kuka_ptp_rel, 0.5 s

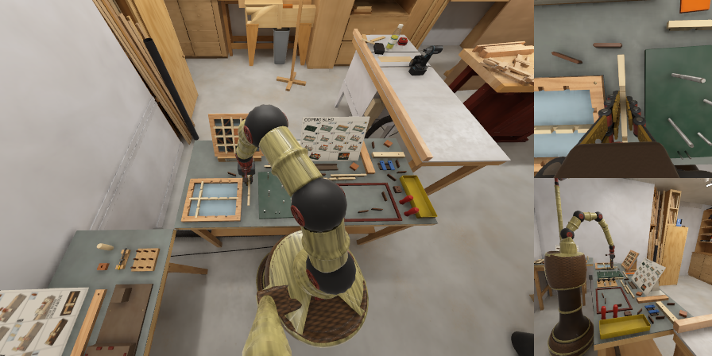R joints -17 35 37 83 0 25 28, 582 172 921, 1 0 -100, -19 -98 0, 11. Torso joints 410. Base. Camera 46 180 1884, 48 -11 -87, -22 -98 0

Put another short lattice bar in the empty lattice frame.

PTP_REL {A1 -6.44, A2 -1.49, A3 -0.81, A4 -0.15, A5 9.67, A6 1.98, A7 -2.06}
GRIP(0.4)
